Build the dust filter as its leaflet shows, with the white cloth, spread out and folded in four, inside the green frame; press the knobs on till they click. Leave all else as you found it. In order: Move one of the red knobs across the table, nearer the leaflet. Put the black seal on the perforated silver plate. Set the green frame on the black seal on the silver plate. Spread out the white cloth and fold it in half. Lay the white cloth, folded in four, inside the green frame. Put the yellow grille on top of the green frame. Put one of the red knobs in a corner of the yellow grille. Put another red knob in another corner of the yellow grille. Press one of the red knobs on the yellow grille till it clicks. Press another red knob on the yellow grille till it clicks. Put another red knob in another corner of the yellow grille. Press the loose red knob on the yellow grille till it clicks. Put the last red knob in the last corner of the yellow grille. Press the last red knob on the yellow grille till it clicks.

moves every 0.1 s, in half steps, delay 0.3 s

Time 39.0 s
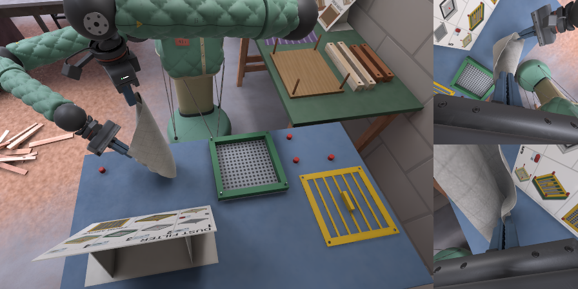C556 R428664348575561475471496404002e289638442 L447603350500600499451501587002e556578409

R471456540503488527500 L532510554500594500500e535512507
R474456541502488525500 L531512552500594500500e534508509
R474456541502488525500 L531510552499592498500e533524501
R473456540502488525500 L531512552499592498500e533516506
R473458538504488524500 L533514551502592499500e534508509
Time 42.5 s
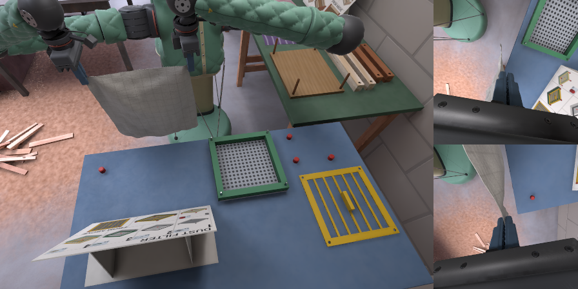C556 R396621388500600500516500401002e293616438 L479619402500600500527500404002e599597420

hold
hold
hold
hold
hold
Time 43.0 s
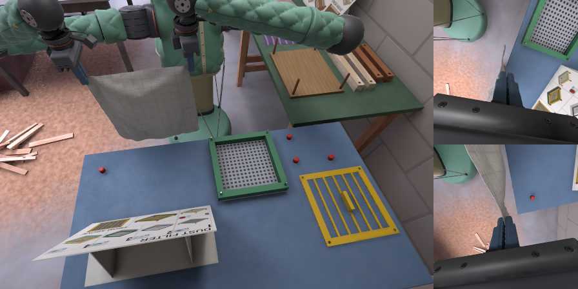C556 R396621388500600500516500401002e293616438 L479619402500600500527500404002e599597420

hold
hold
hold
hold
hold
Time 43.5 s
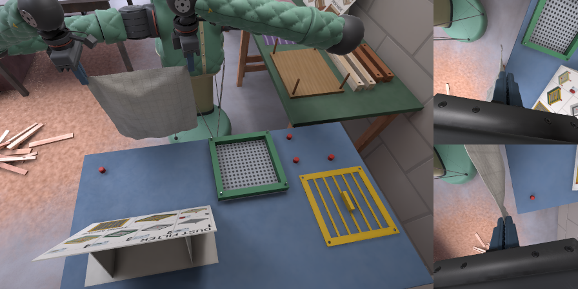C556 R396621388500600500516500401002e293616438 L479619402500600500527500404002e599597420

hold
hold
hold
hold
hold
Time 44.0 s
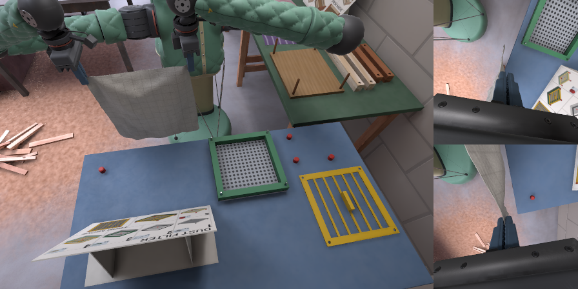C556 R396621388500600500516500401002e293616438 L479619402500600500527500404002e599597420

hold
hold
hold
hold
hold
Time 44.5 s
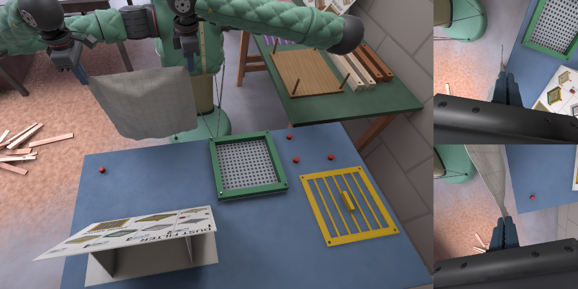C556 R396621388500600500516500401002e293616438 L479619402500600500527500404002e599597420

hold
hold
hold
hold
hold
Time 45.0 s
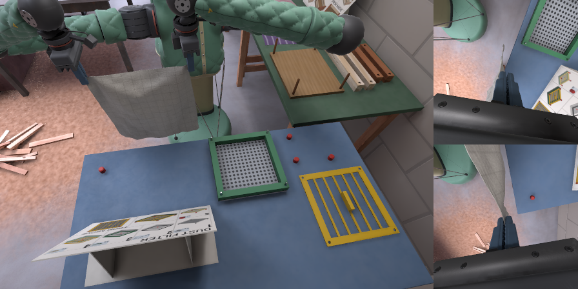C556 R396621388500600500516500401002e293616438 L479619402500600500527500404002e599597420

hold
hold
R502512504 L502514504
R502532504 L502534504
R501560502 L503564501e505538491
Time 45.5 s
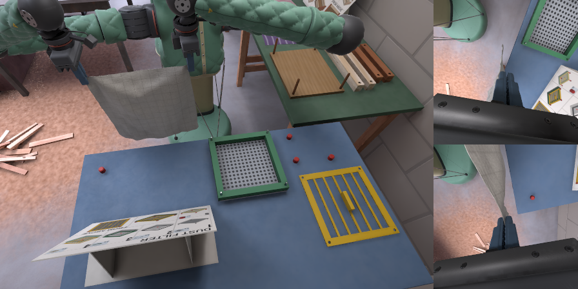C556 R396621388500600500516500401002e293616438 L479619402500600500527500404002e599597420

R502584499 L502586499e509548492
R503598497 L503602497498500501500e509560490
R505596487 L505600487498498501500e509564490
R510588467497500499500 L509594466498492501500
R512584445 L511588443496486500500
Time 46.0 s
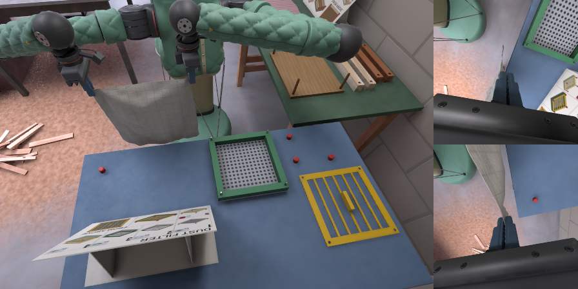C556 R396639387500600500516500401002e290623442 L479637402500600499527499404002e601606419

R515578428496500500500 L514578427496482500500
R517574421494500500500e521518463 L515574422496482500500e499544492
R516572419493498499500e526518459 L516572419494480500500
R514570420e526520459 L516570419494480500500
R515574418493500499500e531520454 L517572417494480500500
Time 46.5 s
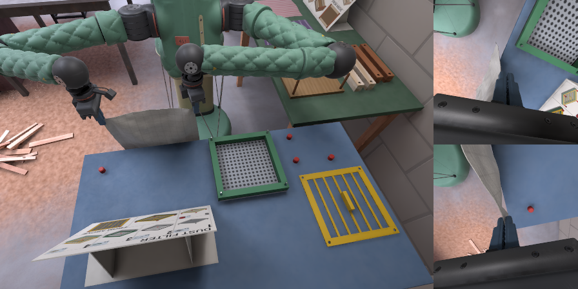C556 R398659374500600499516499401002e291628438 L481659388501600498537498407002e603618417

R516572415 L516574415492480501500
R517568412491500499500 L516566411489480500500
R518564410488500498500 L517566408489478500500
R517558408486500497500 L516560409486478502500
R517554408484500498500 L516556409484478503500e480530484
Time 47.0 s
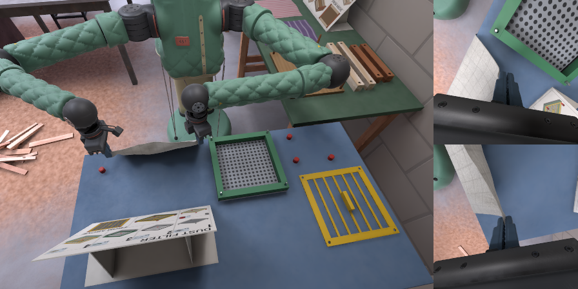C556 R402679352501600495516494402002e298633429 L485678366501600493553494415002e602628416

R516550411484500498500e540522455 L517552408483478501500
R516544411484500498500e541516454 L517546408485478500500
R516532415486500497500 L516534415486480502500
R515518422486500497500 L513518423486482504500
R514496431 L512496432488484503500
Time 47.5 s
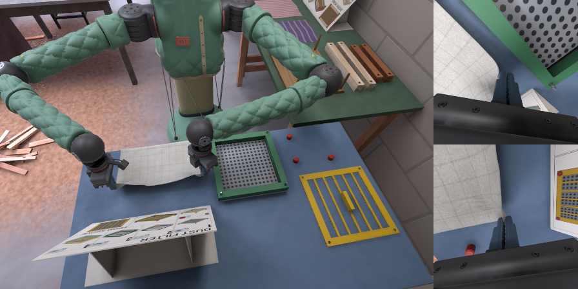C556 R406696328503599483516483403002e306639418 L489695341503598482568485429002e599636413

R512476445493500499500 L510478446493486503500
R511458454 L507458456497488503500
R508446462498500501500 L506448463499490503500
R507444466 L507444466501492502500
R506446469e531482472 L509448470501492502500
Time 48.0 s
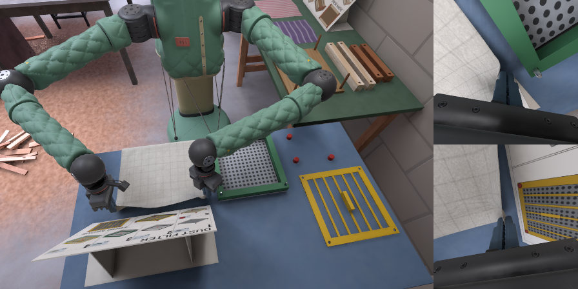C556 R409698309504597476516475404002e314641410 L492697323504597475579481441002e594639410

R508458477500500500500 L506458478
R505470487 L503472486498496501500
R502486495 L502486495
R500492500500500500500
R501496502
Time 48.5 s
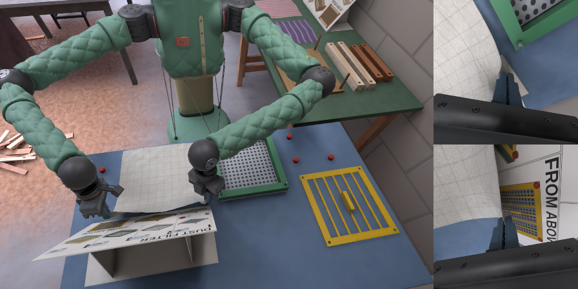C556 R411685301504597476516476404002e319636405 L493685314504597475583483446002e590634408

hold
hold
hold
L501498502
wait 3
R501486517503500501500 L500486515503502501500
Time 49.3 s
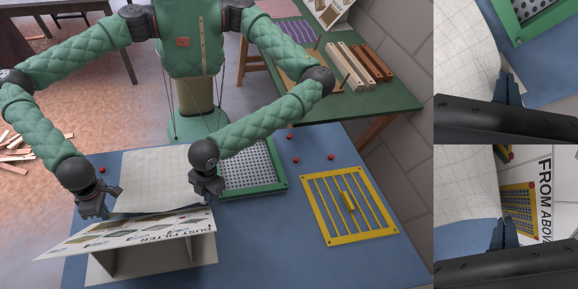C556 R411685300504597476516476404002e320636404 L493684314504597475583483447002e590633408

R499472533504500500500 L499472533506506500500e497492499
R496452556507500501500 L496454556508512499500e506478504
R494438574510500502500 L493440577510516498500
R494438587510500502500 L493440590513518499500
R493446592510500502500 L493446592512520497500
R491468597e471490530 L491468597507522497500
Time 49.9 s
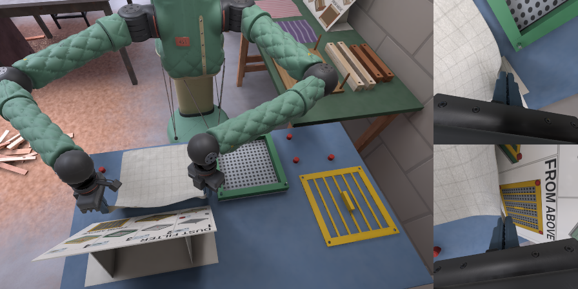C556 R410680306504598479516479404002e317634407 L493680320504598478580484442002e592630409

R490488600 L490492600503524497500
R491510597497500499500 L491514597497522497500e523508514
R493528586492500497500 L491528586491518495500
R493546575488500497500 L493546575489516494500
R494554563484498498500 L494556563486514493500
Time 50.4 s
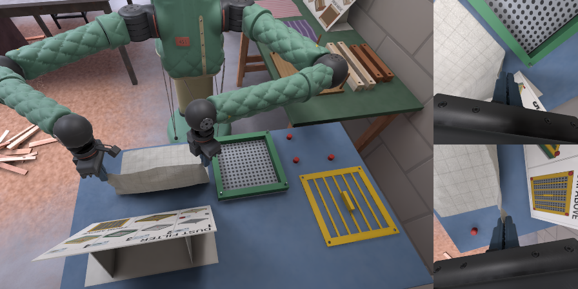C556 R407670333502599484516484403002e305630419 L490670346503599483566486426002e601626415

R496556556484498498500 L496556558484514494500
R495552554483500496500 L496554556485514495500
R497540545486500497500 L496540543490510496500
R498526531490500498500 L498528531492506497500
R500512515 L500512515
